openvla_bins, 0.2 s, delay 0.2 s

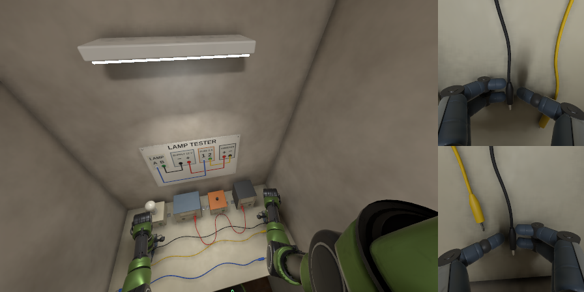R 303 489 921, 1 74 67, -16 -66 73, 16, tips 0 -18 128, 12 15 130, -12 15 131. L -366 582 821, -1 74 67, 18 66 -73, 15, tips 0 17 128, 12 -15 130, -12 -15 130. Base. Camera 1843, 0 -73 -68

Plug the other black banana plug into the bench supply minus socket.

128 128 128 128 128 128 6 128 131 128 128 126 128 128 126 128 128 128 128 128 128 128 7 128 126 129 128 130 129 128 130 129 128 128 128
